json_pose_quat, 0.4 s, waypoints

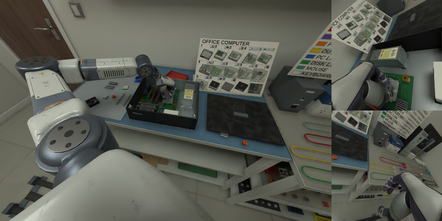R 421 -269 187, 0 0 -100, 100 0 0, 37, tips 15 20 124, 24 73 125, 6 73 125, -10 40 66, -22 39 60. L 467 406 64, 0 -1 -100, -96 26 0, 5, tips 14 -33 124, 16 -61 125, 6 -45 63, -10 -43 56, -22 -42 50. Base. Head 45 48. Camera 105 56 508, 47 48 -74, 71 -70 0
{"right": {"position": [0.421, -0.269, 0.187], "rotation": [0.001, -0.707, -0.707, 0.002], "gripper": 0.037, "thumb": [0.015, 0.020, 0.124], "index": [0.024, 0.073, 0.125], "middle": [0.006, 0.073, 0.125], "ring": [-0.010, 0.040, 0.066], "little": [-0.022, 0.039, 0.060]}, "left": {"position": [0.467, 0.406, 0.064], "rotation": [0.003, 0.606, -0.795, 0.001], "gripper": 0.005, "thumb": [0.014, -0.033, 0.124], "index": [0.016, -0.061, 0.125], "middle": [0.006, -0.045, 0.063], "ring": [-0.010, -0.043, 0.056], "little": [-0.022, -0.042, 0.050]}, "base": [0.000, 0.000, 0.000], "head": [0.789, 0.837]}

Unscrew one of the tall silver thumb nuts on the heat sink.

{"right": {"position": [0.421, -0.269, 0.186], "ring": [-0.010, 0.040, 0.065], "little": [-0.021, 0.039, 0.059]}, "left": {"position": [0.466, 0.405, 0.065], "rotation": [0.000, 0.852, -0.523, 0.000], "gripper": 0.000, "thumb": [0.017, -0.048, 0.120], "index": [0.017, -0.048, 0.121], "ring": [-0.010, -0.044, 0.056], "little": [-0.021, -0.042, 0.050]}, "head": [0.787, 0.837]}
